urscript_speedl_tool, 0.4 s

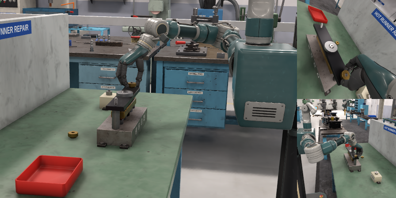R -54 309 1467, 1 100 1, -90 1 -43, 26, tips 12 23 126, 20 65 126, 4 63 125, -13 63 122, -27 65 109. Base. Camera 450, 1 24 97, 100 -2 0

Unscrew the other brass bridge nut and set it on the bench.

speedl(in_tool([-0.004, -0.005, 0.001, -0.01, 0.02, -0.03]), a=5)
rq_move(234)
set_thumb([0.000, 0.016, -0.005])
set_index([-0.002, 0.003, -0.001])
set_middle([0.000, 0.000, 0.000])
set_ring([0.000, 0.000, 0.000])
set_little([0.000, 0.000, 0.000])
set_base([-0.002, 0.003, -0.002])
